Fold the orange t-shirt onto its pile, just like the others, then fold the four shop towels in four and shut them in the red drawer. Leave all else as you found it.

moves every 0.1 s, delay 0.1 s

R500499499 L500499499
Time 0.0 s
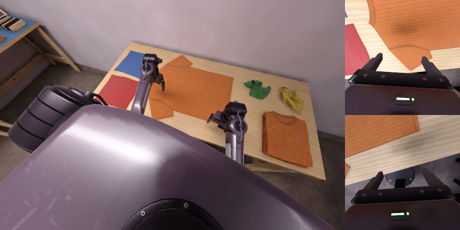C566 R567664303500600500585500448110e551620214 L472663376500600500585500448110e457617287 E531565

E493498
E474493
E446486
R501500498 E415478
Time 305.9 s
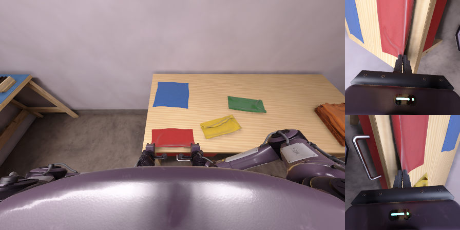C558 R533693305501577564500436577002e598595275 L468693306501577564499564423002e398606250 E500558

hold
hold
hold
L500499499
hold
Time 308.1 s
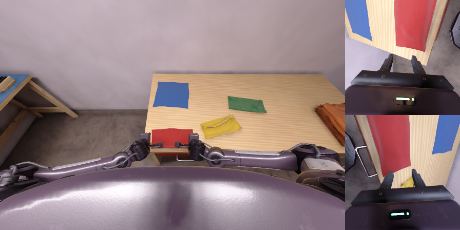C558 R527671311501584555504445584050e609594260 L463671312501584555497555416050e386595247 E500558

R492480522495501501500 L493481522495502501500
R492478528496501501500 L491479529495502501500
R493477532497502501500 L489478534496502501500
R493476534499502501500 L489477539
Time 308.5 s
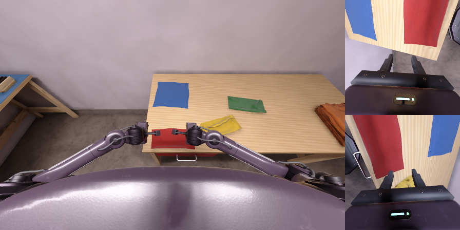C558 R524662321500588548506452587050e599608248 L460662323501587549494549413050e391602241 E500558

R492476536500503501500 L491477543499502502500
R492476537 L492477544
R491476536501502501500 L492476543500502502500
R491475535501502501500 L493476543500503502500
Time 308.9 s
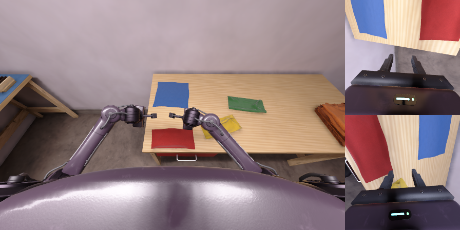C558 R520653337500588547509454588050e579618248 L456652341501588547491547412050e409613249 E500558

R491475535500503501500 L493476543500503502500
R491476535 L492475543
R491476534501502501500 L492475542501502501500
R492476534501503501500 L492476542501502502500
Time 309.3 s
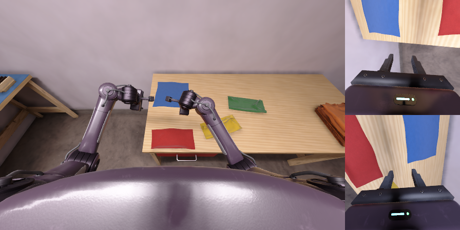C558 R516642353500589546513454588050e564618258 L452642361501588547487546412050e418611266 E500558

R494479529501502501500 L494479535500502501500
R497488515 L497487518
hold
R501498497 L501498497501500501500
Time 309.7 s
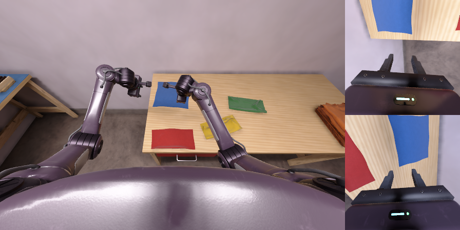C559 R514635364501588547516454587050e558614268 L450635375501589546484546413050e421604278 E500558

hold
hold
hold
hold
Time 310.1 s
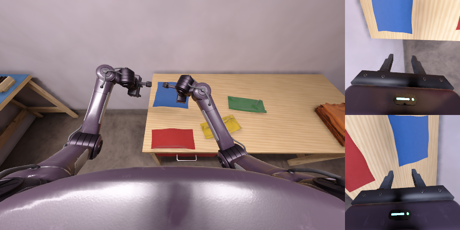C558 R513634364500588547516453587050e558614269 L450634375500588547483547413050e420604279 E500558

R502500500 L501499499
hold
L501499498
hold
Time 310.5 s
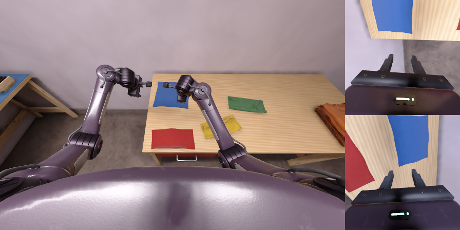C559 R514635364500588547516453587050e558614268 L450635375500588547484546413050e420604278 E500558

hold
B501499500
B506495502
B514487506
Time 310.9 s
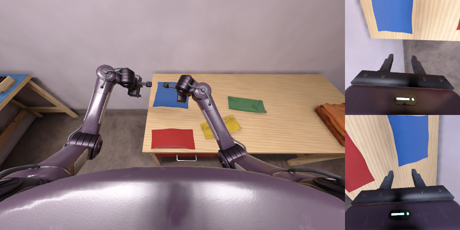C558 R514635365501588547516453587050e558614268 L450635375500588547484547413050e420604278 E500558

B523479509
B531473511
B537468513
B542464515
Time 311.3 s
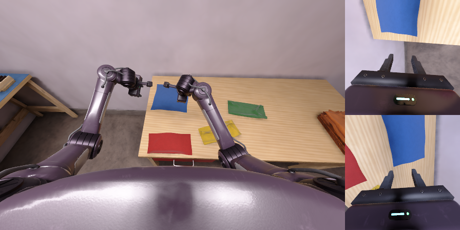C558 R514635366500588547516453587050e557614267 L451635376500588547483547413050e419604278 E500558

B544462516
B544462516
B541464516
B538467514
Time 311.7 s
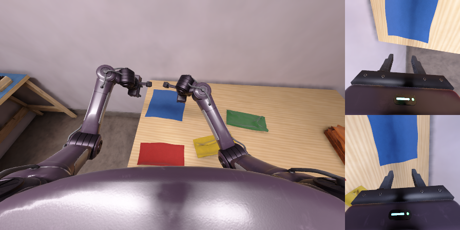C559 R514635364500588547516453587050e556614265 L450635375500588547484546413050e418604276 E500558

B533471512
B526477510
B518484507
R498498497 B509492503
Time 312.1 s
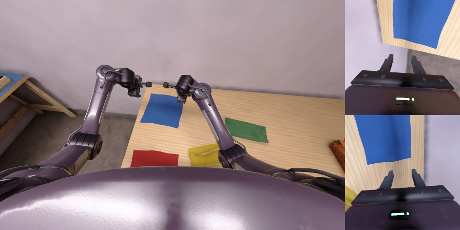C559 R513635364500588547516454587050e556614266 L449635375500588547483546413050e418604276 E500558

hold
hold
hold
hold
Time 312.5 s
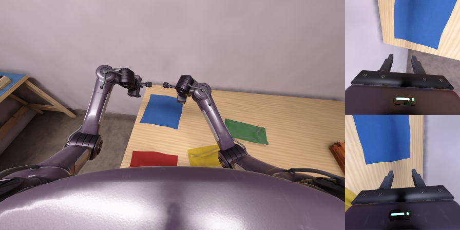C558 R514634364500588548516453587050e559614268 L450634375500588547484547413050e420604279 E500558

hold
hold
hold
hold
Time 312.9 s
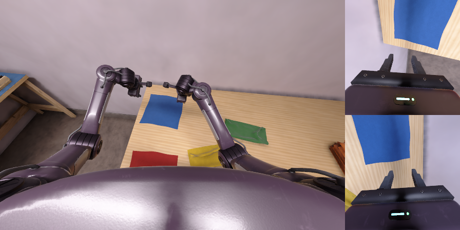C559 R514635365500588547516453587050e558614268 L450635375500588547484546413050e420604278 E500558

hold
hold
R501501499 L501501499
R501506500e500505503 L501505499e500505502
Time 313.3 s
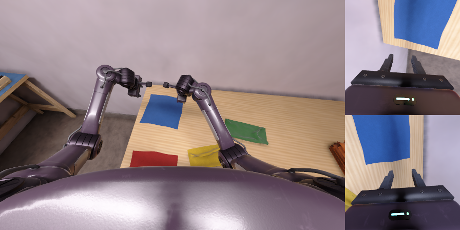C558 R514635365500588547516453587050e558614269 L450635375500588547484547413050e420604279 E500558

R501512499e499512503 L501512499e500512502
R501518499e499518502 L501517499e500517502
R501522499e502519502 L500522499e498519500
R501524498e503519502 L500523498e498520499
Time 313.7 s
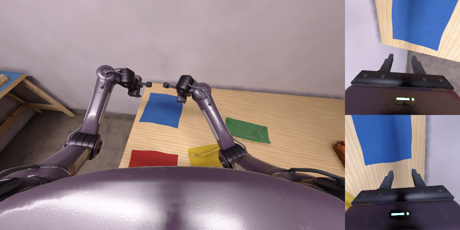C558 R514635365500588547516453587050e558613268 L450635375500588547484546413050e420603278 E500558

R500522499e502519502 L501522498e498519500
R500521499e500519502 L501520499e499519501
R501520499e500519503 L501519499e500519502
R501518499e499519503 L501517499e501519503
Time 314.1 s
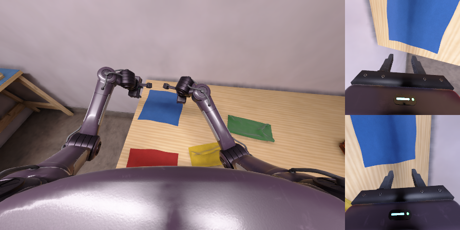C558 R514637365500588547516453587050e559613268 L450637375500588547483546413050e419603278 E500558

R501518499e499519502 L501517499e501519503
R501518499e499519502 L501518499e500519502
R501519499e499519502 L501519498e500519502
R501520499e500519502 L500520498e500519501
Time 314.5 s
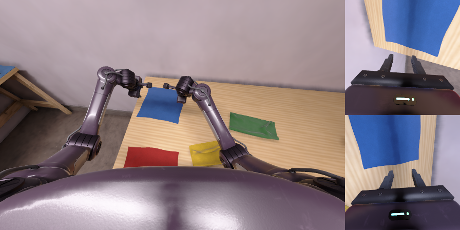C559 R514636365500588547516453587050e559613268 L450636375500588547484546413050e419603278 E500558

R500520499e500519502 L500519499e500519501
R501519499e499519502 L501518499e500519502
R501518498e499519503 L501518499e500519502
R501517498e498519503 L501517498e501519502
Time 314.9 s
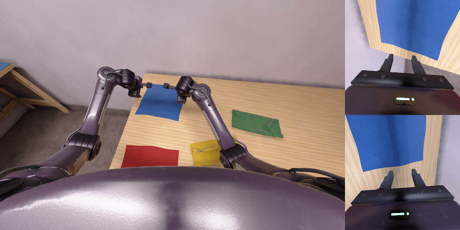C558 R514636365500588547516453587050e559613269 L450636376500588547484547413050e419603278 E500558

R500514499e496519502 L501513498e503518504
R500508499e496513502 L501507499e503512504
hold
hold
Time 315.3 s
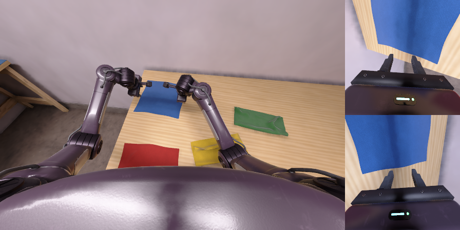C559 R514634365500588547516453587050e558614268 L450634375501588547484547413050e420603278 E500558

hold
L500500498
hold
R501503502498500500500 L500503501497500500500
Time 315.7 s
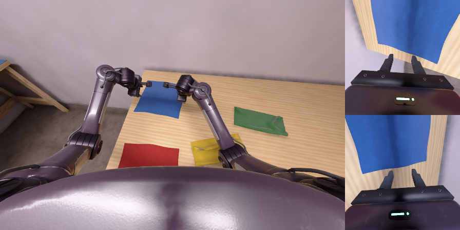C558 R514635365500588547516453587050e558614269 L450635375500588547484547413050e420604279 E500558

R501512507491500500500 L500512507491500500500
R501520512485501500500 L500519513486500500500
R500523513484501500500 L500522514484500500500
R500521512484500500500 L501521513484501500500
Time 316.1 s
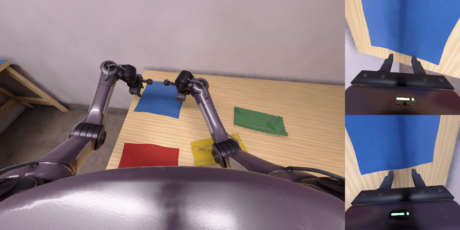C558 R514641369501594533517467593050e552612273 L449641380501594533484532407050e424599286 E500558

R500519510485500501500 L501519511485501501500
R500517508486501501500 L500516510486500501500e521460529
R501515507488501500500 L499514508488500500500e523461525
R501512507490500500500 L499512509491499500500e523461521
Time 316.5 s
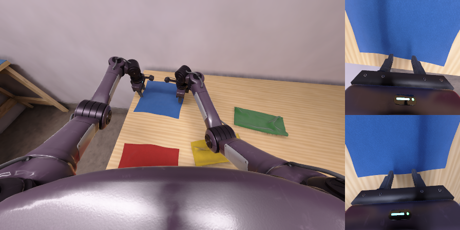C559 R514649373500599513517487598050e545602284 L449649385500599513483513402050e432584299 E500558

R501511505492500500500 L499512506492500501500e524465516
R501509502495500500500 L501510499494501501500
R501507499 L501508495
R501506498 L500506495
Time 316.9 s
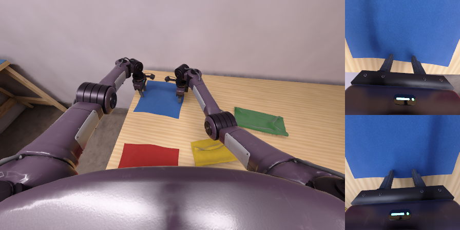C559 R514655376500600499517501598050e543592292 L449655388500600499482499402050e441570305 E500558

R501506498 L500506496e501511496
R501503498
L500501495
hold
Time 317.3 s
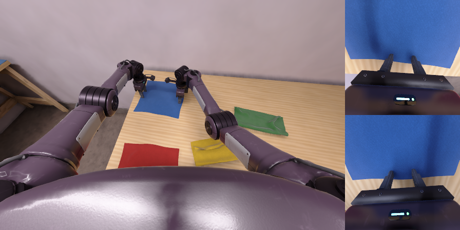C558 R514657376500600500517500599050e543592293 L449657389500600500482500402050e441573305 E500558

hold
R500501498500500500490 L500501495500500500490
R500501498500500500490 L500501495500500500490
R501501498500500500490 L500501495500499500490
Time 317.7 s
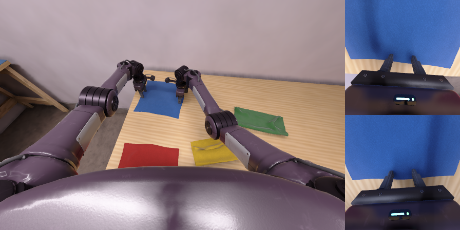C558 R514657376500600500517500599050e543592293 L449657389500600500482500402050e441573305 E500558

hold
R501501498500500500496
hold
R500501498500500500494 L500501495500500500494
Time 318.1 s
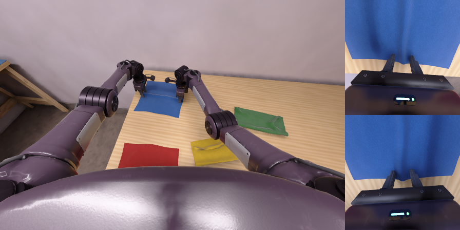C558 R514657376500600500517500599041e543592293 L449657389500600500483500402041e441573305 E500558

hold
R500501497500500501490 L500501495500500500493e500506497
R500501496500500501490 L500501494e500510496
R501501496500501500490 L500501494500500500492e500509497
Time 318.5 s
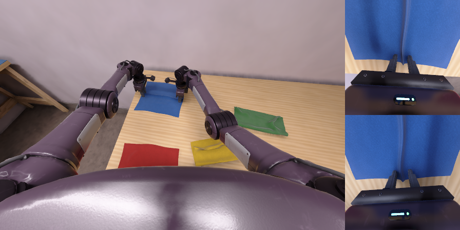C559 R514657376500600500517500599031e543592293 L449657388500600500482500402028e441574304 E500558

L500501494e500508497
R500501496500500500490 L500501494499500500493e500507496
L500501494e501504498
R500501496500500500490 L500501494500500500495e500502499
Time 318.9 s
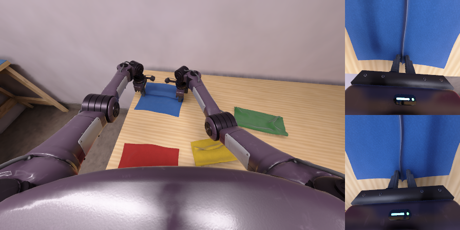C559 R514657375500600500518500598021e543593292 L449657388500600500482500402013e441579302 E500558

R501501496500500500490 L500501494
R501501496500500500494 L500501494500499500495
R500501496500500500495 L500501494
R500501496 L500501494
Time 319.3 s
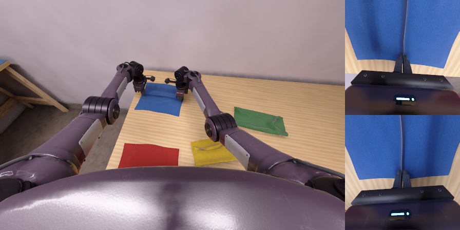C559 R514657375500600501518499598003e543594291 L449657387499600500483500402003e440581302 E500558

L500501494
R501501496 L500501494
hold
hold
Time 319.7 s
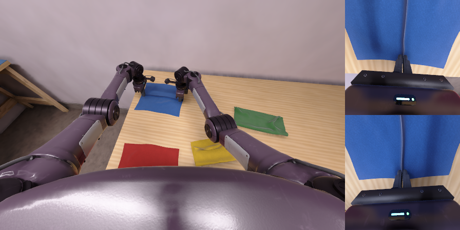C559 R513657374500600501517499598003e543594291 L449657387499600500483500401003e440582301 E500558

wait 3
R500500497 L500500495
R500495497e500490503 L500495495e501490502
R500488498e500482504 L500488496e501482503
R501480498e500477504 L500479497e501476503
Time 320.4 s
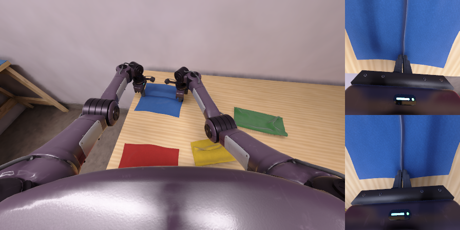C559 R513657374500600500518500598003e543596290 L449657386499600500483500401003e440583300 E500558

R501475497e499476503 L501474496e501476502
R501473498e499475503 L501472496e501476501
R500476498e499474504 L501475496e501475502
R500477498e499474504 L501477497e501475502
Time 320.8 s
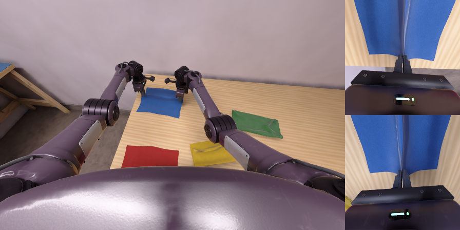C559 R514656374500600501518499598003e543596290 L449656386499600500483500401002e439583300 E500558

R501478498e500475504 L501477497e502475502
R501478498e500475504 L501477497e501475502
R501480498e500475504 L500479497e501475503
R501480498e500475504 L500480496e501475503
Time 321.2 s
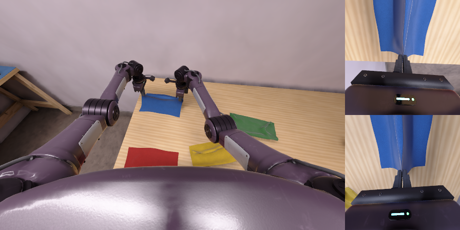C559 R514655374500600500518500598003e543596290 L449655386500600500483500401002e439583300 E500558

R501480498e500475504 L501479496e502475502
R501479498e500475504 L501478497e502475502
R501479497e500475504 L501478497e502475502
R501478498e500475504 L501478496e501475502
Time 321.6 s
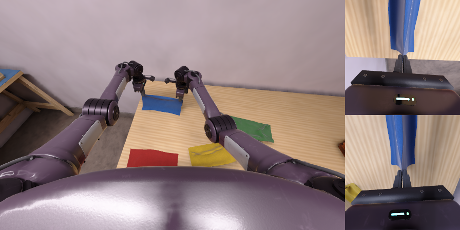C559 R514656374500600500518500598003e543596290 L449656386500600500483500401002e439583300 E500558

R501479498e499475504 L501478496e501475502
R500482498e500474504 L500481496e502474503
R500488497e500477505 L501487496e503477503
Re500486505 L501494497e502486503
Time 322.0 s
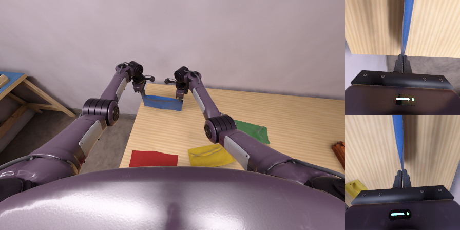C559 R513657374500600500518500598003e543596290 L449657386500600500483500401002e439583300 E500558

Le502494503
hold
hold
hold
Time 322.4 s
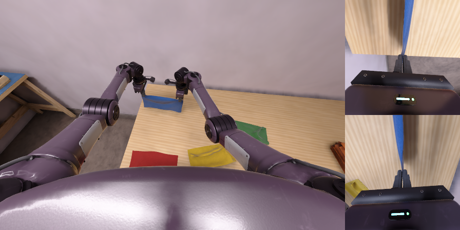C559 R514657374500600500518500598003e544595290 L449658386500600500483500401002e440582300 E500558

R501498498
R501498498
hold
hold
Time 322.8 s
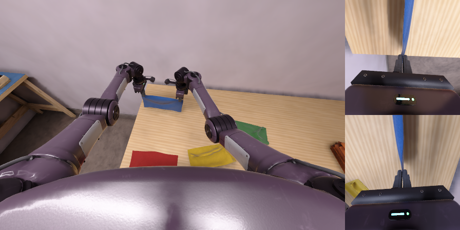C559 R514657374500600500518500598003e544595290 L449657386500600500483500401002e440582300 E500558

B497501499
B488505497
B474511493
R499496494500500500500 B461516489
